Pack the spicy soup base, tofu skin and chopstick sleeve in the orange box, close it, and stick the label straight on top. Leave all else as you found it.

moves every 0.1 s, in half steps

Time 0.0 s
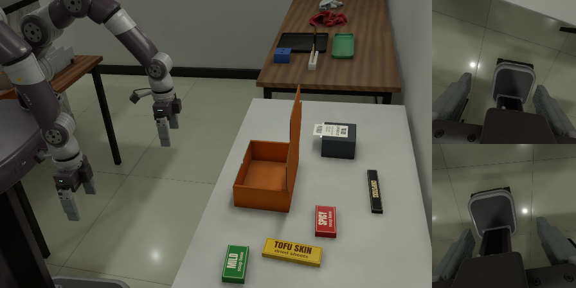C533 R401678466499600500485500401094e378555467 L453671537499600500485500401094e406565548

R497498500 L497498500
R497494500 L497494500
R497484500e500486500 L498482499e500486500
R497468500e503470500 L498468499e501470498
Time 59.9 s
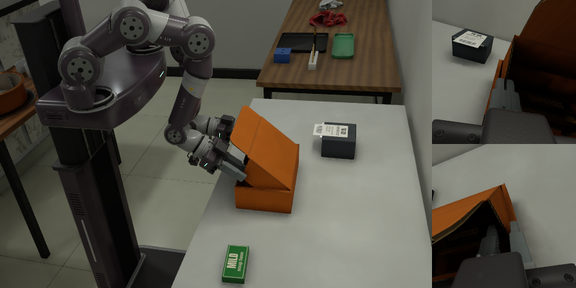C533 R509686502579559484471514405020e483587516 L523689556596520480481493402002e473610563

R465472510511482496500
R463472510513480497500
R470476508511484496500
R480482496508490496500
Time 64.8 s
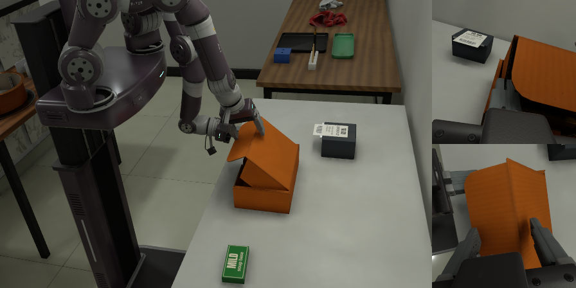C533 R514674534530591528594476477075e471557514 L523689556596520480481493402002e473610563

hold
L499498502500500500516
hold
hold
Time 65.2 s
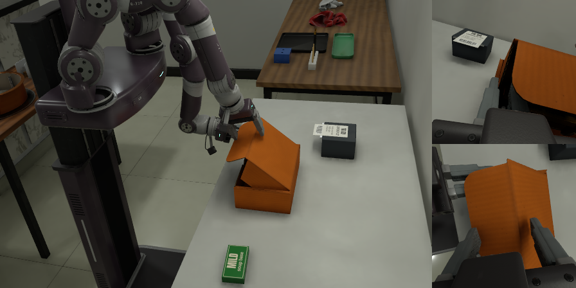C533 R514674534530591528594476477076e471557514 L523689556596520480481493402018e473610563

hold
L494498500498504499500
L485496503497510500500
R500500500 L472494505496520502500e522502526
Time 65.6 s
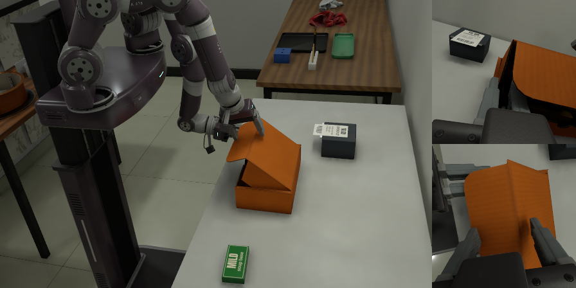C533 R514674534530591528594477477076e471557514 L521688557595520474475491403018e473610565

L462492508496528502500e538506548
L462492508494528500500e539508559
L468492507494524500500e532508558
L481494510496516499500e526506559
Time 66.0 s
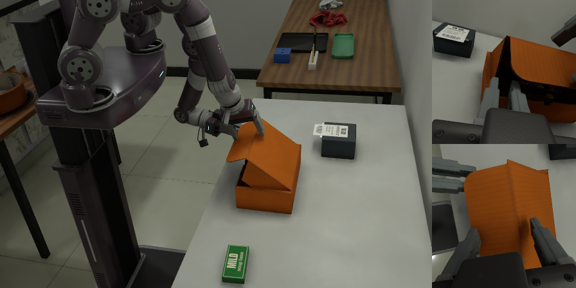C533 R514674534530591528594476477076e471557513 L514687559588519457458488410018e481611575

L496496523
L511504540500506503500
L521512556504514508500
L528516563507522511500
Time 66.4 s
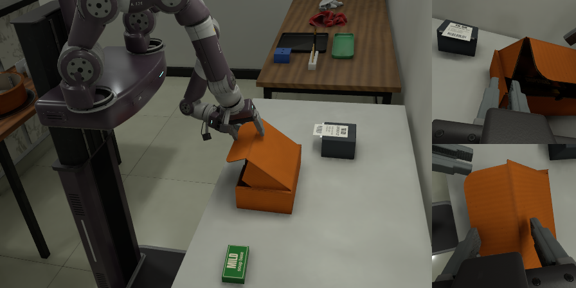C533 R514674534530591528594476477076e471557514 L517689569584523450452488413018e485610596

L534520562510528513500
L543520554513532513500
L553518542514534514500
L564510530517534514500
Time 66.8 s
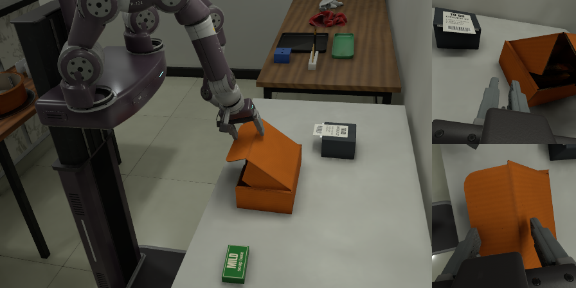C533 R514674535530591528594476477076e471557513 L528693580567536435434489426018e488605617

L568500518518532513500
L570492504518530513496
L570488491517530511500
L566484477518532510496
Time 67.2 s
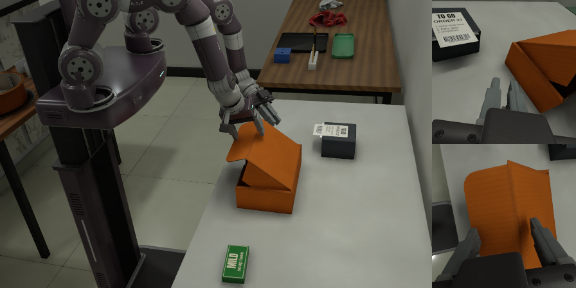C533 R514674535530591528594476477076e471557514 L543692580547550427419492442011e496598617

L560482466519532508500
L550480453519530508500
L542482441518530507500
L530484434519532505497
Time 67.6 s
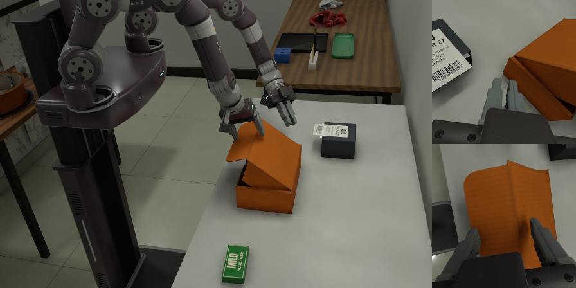C533 R514674535530591528594476477076e471557514 L555688569526562426408493462005e504593608

L518488429520532504500
L509488424520530501500
L503490422520530501500
L500492422520532501495
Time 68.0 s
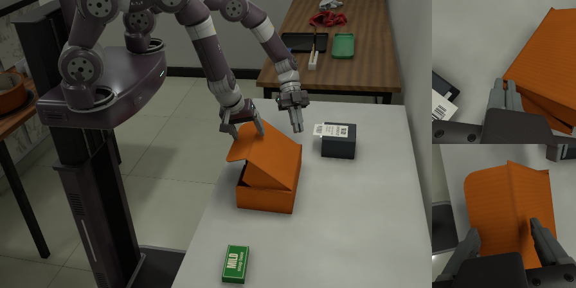C533 R514674535530591528594476477076e471557514 L558686553508574433401496484000e509590595

L496496424518532500500
L493496424518530497500
L492498423519530495500
L489502423519530495500
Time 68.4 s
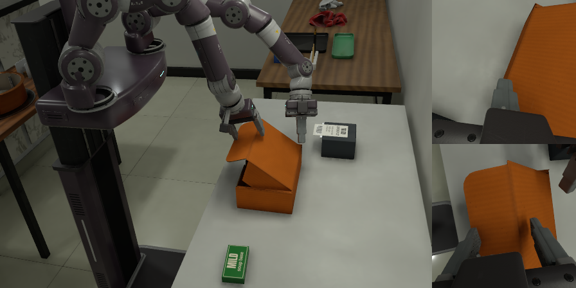C533 R514674535530591528594476477076e471557514 L557686535495583444400498507000e510591580

L488506424519530495500
L490510437517526496500
L492516457512520495500
L494514476507514495500
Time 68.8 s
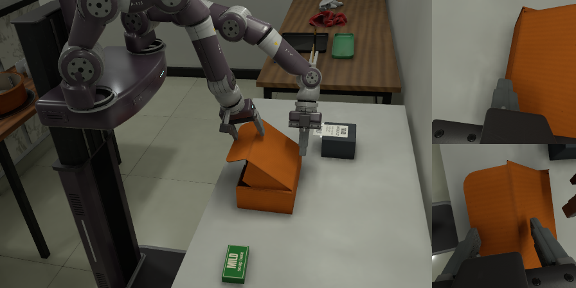C533 R514674534530591528594476477076e471557514 L555689523488589456403500525000e509597569

L495506491
hold
hold
L503510500
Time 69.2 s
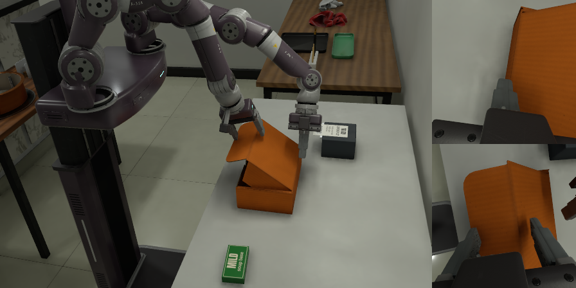C533 R514674534530591528594476477075e470557514 L555689522488589456404500526000e509598568

L504524498
L506538500500498500500
R500502500498500499497 L503542500
R507510498500502497500 L493534502e488546505
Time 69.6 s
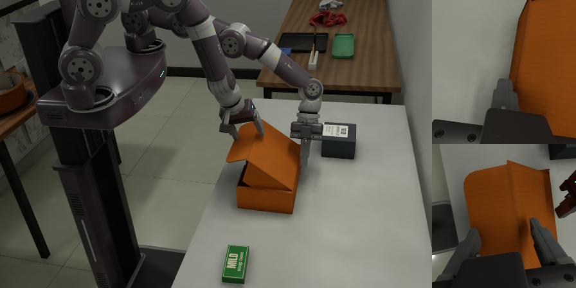C533 R514675534530591527594476477073e470557514 L556698522488589456403500526000e508609568

R514520496500504494491 L486520504
R521524494498502490500
R526522493496502486484
R524516494494502485500 L490506502
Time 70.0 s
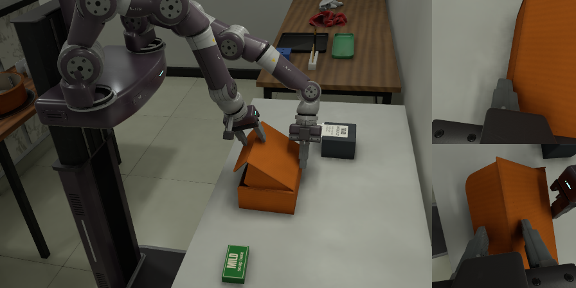C533 R518679533535590526592471475051e470564513 L556699522489589456403501526000e507611568

R517508496496500486500
R511502496498500490500
R507500498500500494495
R503508500498500493500
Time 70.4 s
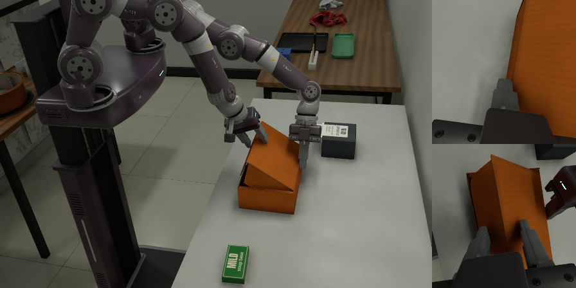C533 R520681533542588524590464476047e466568513 L556699522489589456403501525000e507611568

R500518500498500490500
R497524500498500493500
R497526500500500497505
R496528502502500507500
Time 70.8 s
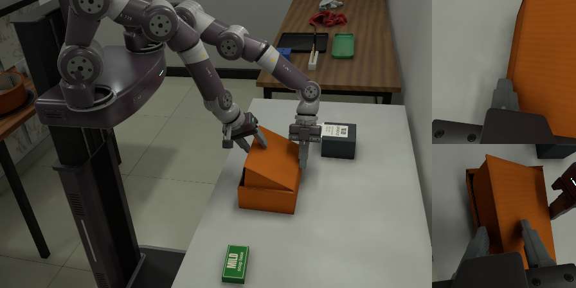C533 R520686533544586524589461476052e462574513 L556699522489589456403501525000e507611568

R493528502504500514505
R493522502504500517500
R493518502503500515497
R494510500502500510500
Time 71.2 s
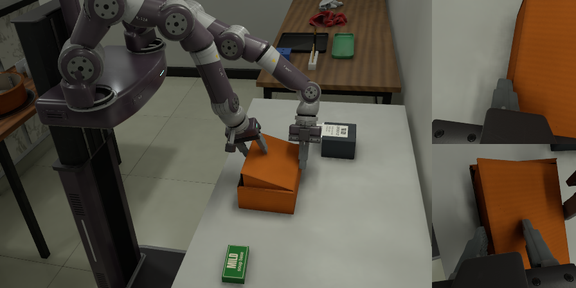C533 R519690533535590526593471475053e471574514 L556700522489589456403501526000e507611568

hold
hold
hold
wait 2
R494504500500500500509 L500484500
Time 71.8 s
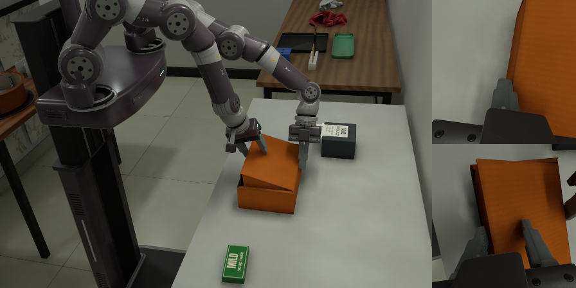C533 R519690533534590526593472475053e472574514 L555700522489589456403500525000e507611568

R494506500500500500540 L504468501500500500500
R497504500502500501540 L510446516498500490500
R497502500502500501512 L509436533493500481500
R497510500 L509436549492500472500
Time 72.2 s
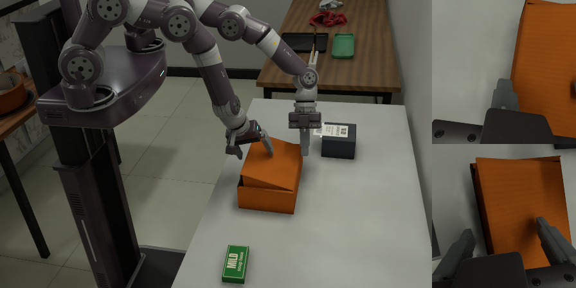C533 R519692533534590527593473475094e473575514 L558688527498588453404511525000e508597571

R497522500 L510442560492500470500
R497530500 L513448566491502467500
R497534500 L515454570491502467510
R497530500 L516464574491500467507
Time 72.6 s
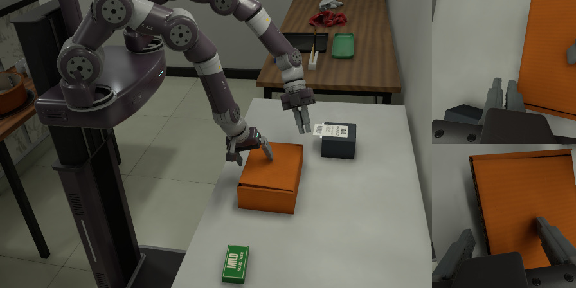C533 R519697534534590527593472475094e473581514 L560678541517584448409534524010e504580581

R498520499 L518470575491500467500
R498512499 L517478577491502467505
R496504499 L515488578490500465511
R496490499 L515498578490500465500
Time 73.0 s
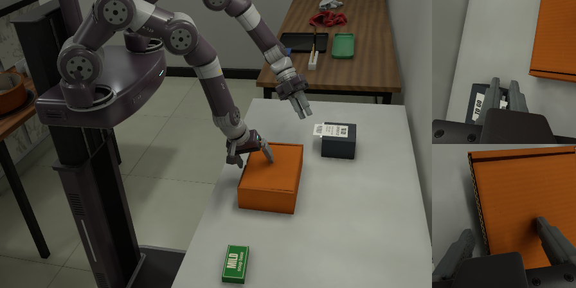C533 R519700533535590527593472475094e473584514 L564674561540572442422559520015e497580593

R497474497500500503482 L515506578491500464506
R502448491503500505500 L514512577491500464500e470560551
R504432480509500511463 L511516577493500465505
R512434461513498513500 L509520573491500467500
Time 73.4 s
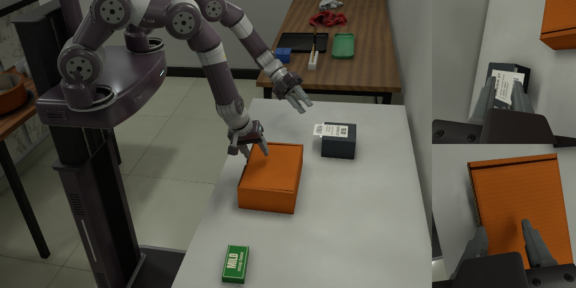C533 R520688530530590530594478474052e477573511 L568677578556555438440579517026e491591604

R525444442514498514476 L509520567490500468500
R537468431514498517500 L506516555493500474500
R543490427514498517481 L502512535497498482500
R545506431514498514500 L500506516
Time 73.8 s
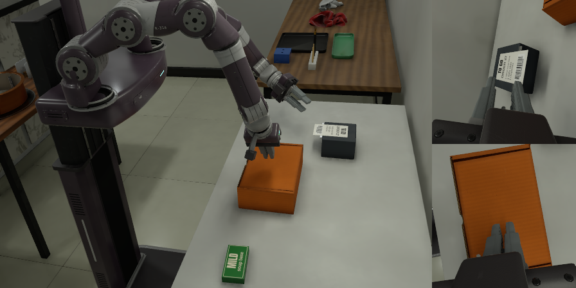C533 R529683516518590540596492474008e486568497 L569681589564543436454588513026e489603612

R542512441511500512492 L497498503500500497503
R532512456508500509500
R520510473505500507500
R510504488
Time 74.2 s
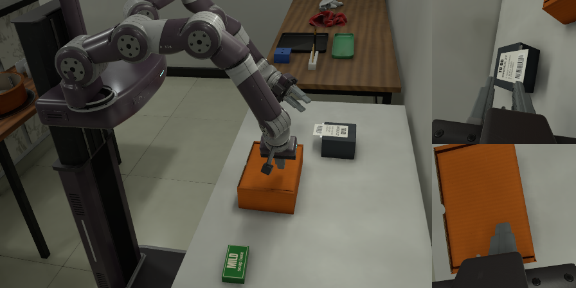C533 R536686508512588545597501474000e489577489 L569681589564542436455588513029e489604613

R503500497
hold
hold
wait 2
L497498497
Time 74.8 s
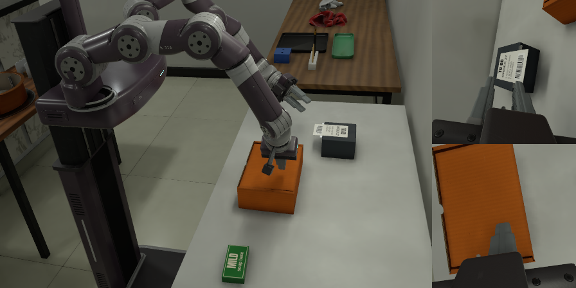C533 R536686508512588545597500474000e489578489 L569681589564542436455588513029e489604613

R498498499 L498498496
hold
hold
hold
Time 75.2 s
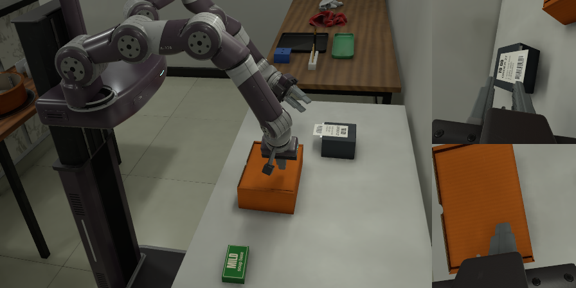C533 R536686508512588545597500474000e489578489 L569681589564542436455588513029e489604613

Re501502498 L498508493496500492500e507516501
Re503502497 L502522486496498483500e511538499
Re504502498 L504536480492498475500e509564495
Re504502498 L505544475490498468500e509586492
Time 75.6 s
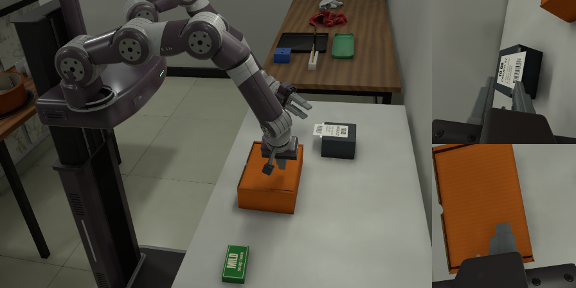C533 R536686508512588545596500474000e490578489 L570688585569530435468594509029e491612612

Re504502501 L506546474491498467500e506596490
Re503502500 L508542472492498470500e504596485
Re501502498 L512530471494498479500e507572482
Re501504498 L519516471498498490500e510544482
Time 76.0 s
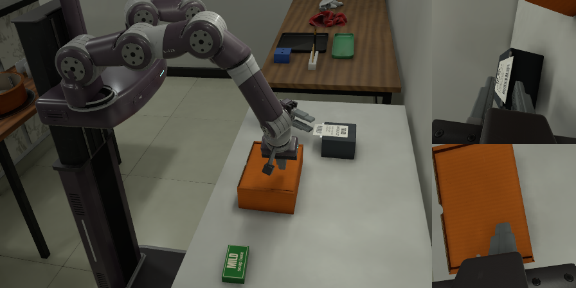C533 R536686508512589545597500474000e490577489 L574696579574513434485599504029e493630609

R497498497 L522506474e510526482
Re500504497 L521504478e507520485
L513500487e505512491
Re497508500 Le503506497
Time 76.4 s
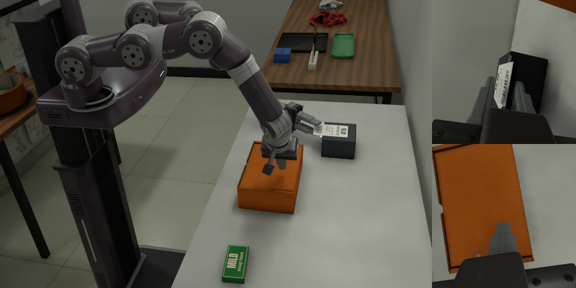C533 R536686508512588545596500474000e490577489 L578697576574513434486599504029e494634607

hold
L498494499500500497471
hold
L498498499500500500500
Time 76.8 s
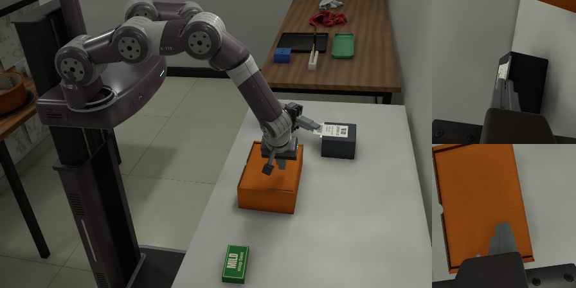C533 R536686508512588545596500474000e490578489 L578697575574512434487599504000e494635606

hold
hold
hold
L498482499
L498464499
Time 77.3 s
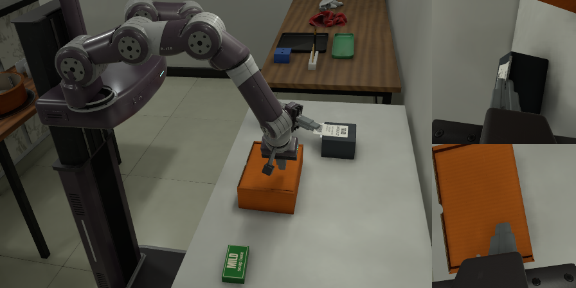C533 R536686508512588545597500474000e490578489 L578696575574512434487599504000e494633606

L498452499
L493446496
L477446481
L460446464
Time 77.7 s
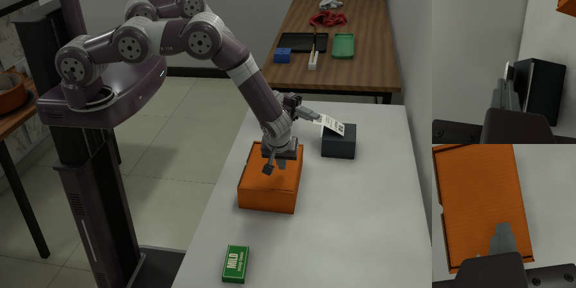C533 R536686508512589545597500474000e490578489 L576685574574513434486599504000e496619606

L446452449
L436462439
L431468437
L428474437
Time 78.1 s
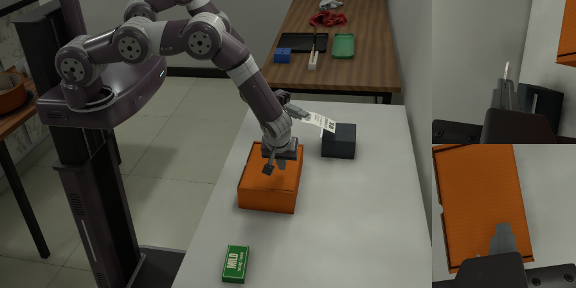C533 R536686508512588545597500474000e490578489 L563677562574513434486599504000e493606599

L426478435498500499500
L426482435
L425490437
L424498439e485492446
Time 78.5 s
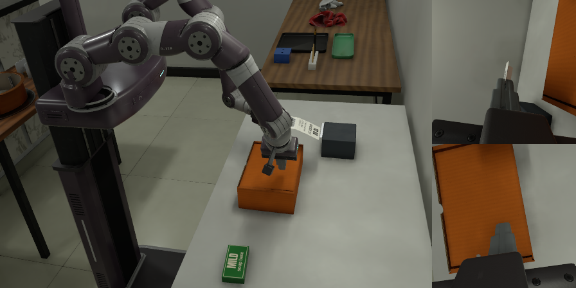C533 R536686508512588545597500474000e490578489 L547674548575513435486599503000e488600588

Re502502501 L424508441e489502441
L427518441
L428524442500500500500
L434520445e476522433
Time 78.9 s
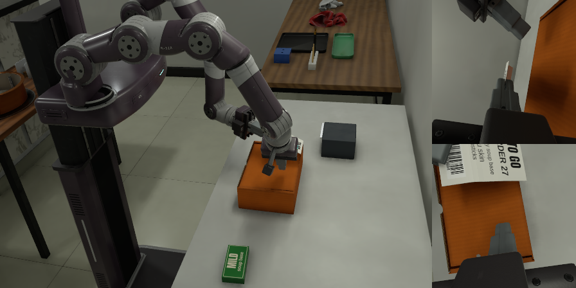C533 R536686508512588545597500474000e490578489 L531677534575513435486599503000e483602574

L447516458e482520443
L465510470
L483504486
hold
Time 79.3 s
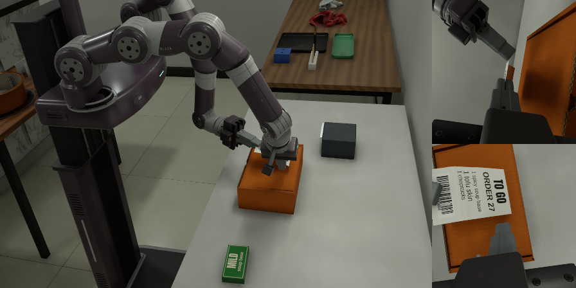C533 R536686507512588545597500474000e490578489 L523680527575512435486599503000e480605565

L499500502
hold
R497498503 L497500500
R500498516 L497512500
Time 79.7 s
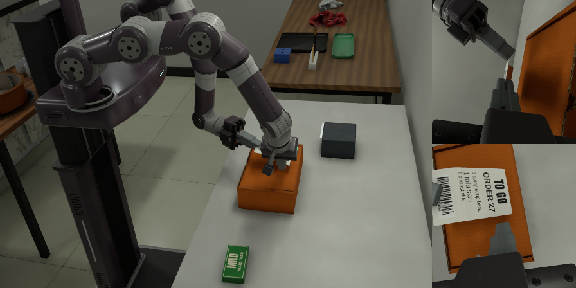C533 R536686508512588545597500474000e490578489 L523680527575513434486599503000e480605565

R504500529 L497526500
R507502548 L495534503
R511506561 L491536505
R511520559 L488532505
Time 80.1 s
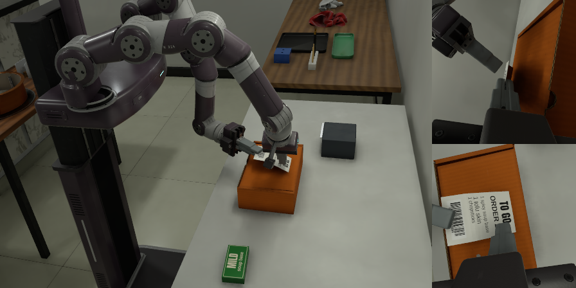C533 R538687517512589545597500474000e491579495 L523688527575512434486599503000e479612566

R509532549 L489526504
R506532531 L492514501
R503526513
R499524504
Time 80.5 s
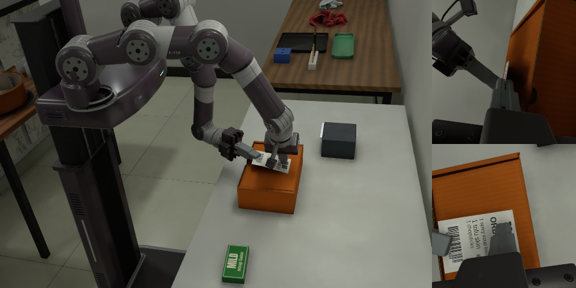C533 R540694524512589545597500474000e492586500 L521691528574512434486599503000e478616566

R499520502 L497498500501500498513
R497512500
R497510500
L500500500
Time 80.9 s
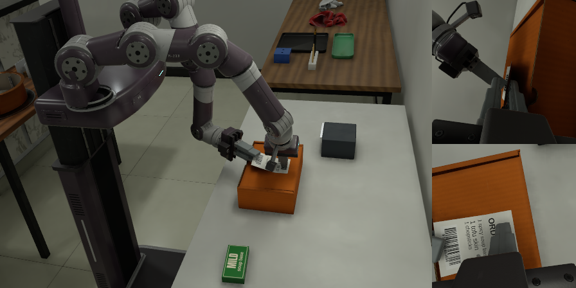C533 R540695525512588545597500474000e492589500 L521691528575512435487599504013e478616566

L499500502
L487498510
L473496519
L468490528
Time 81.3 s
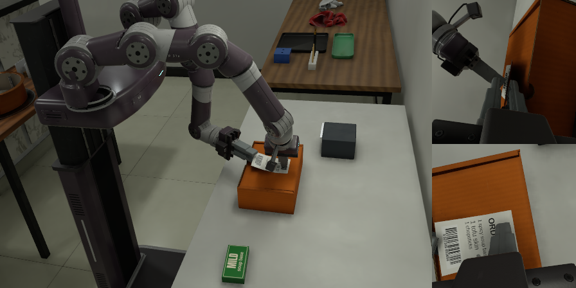C533 R540695525512588545597500474000e492589500 L518691530575513435487599504013e477616566

L476482535499500502510
L508464546
R497508500 L540446555498500499532
R497496500 L551442558
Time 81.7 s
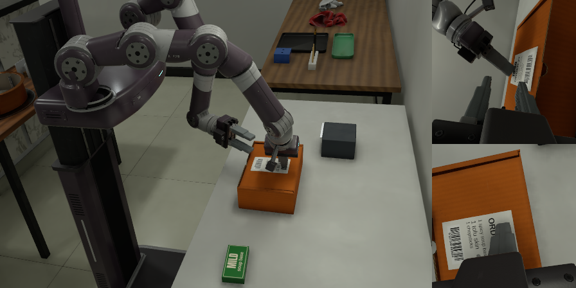C533 R540695525512588545597500474000e492589500 L519684540575513435486599504050e482609576

R492484501 L550444555498500499530
R471480507 L547444553
R450484513 L541446550500500500515
R453500513 L532456540
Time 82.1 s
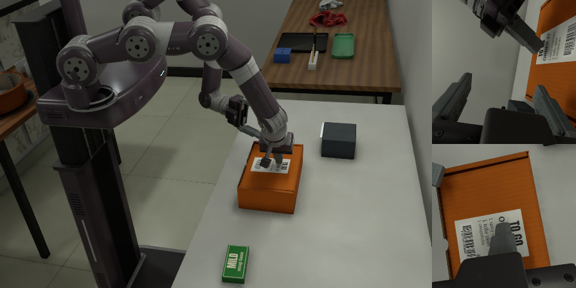C533 R534693526512588545596500474000e491582501 L530672552574513435486599504094e487596590

R470512508 L524470528
R485520503 L514484514
R496520499
R497512497
